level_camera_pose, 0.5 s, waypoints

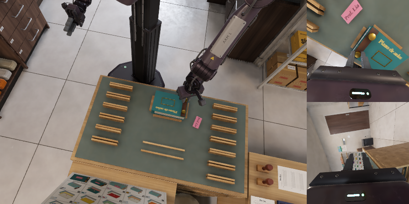R -377 830 741, -28 14 -95, 9 99 12, 26. L 213 916 424, 0 100 0, -95 0 -31, 18. Base. Camera 988, 5 91 40, 100 -6 0
R406707435472514405509599512026 L553729356500600500405500469018 B500500500

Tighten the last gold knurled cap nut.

R406707435472514405510599512026 L553729356500600500423500563000
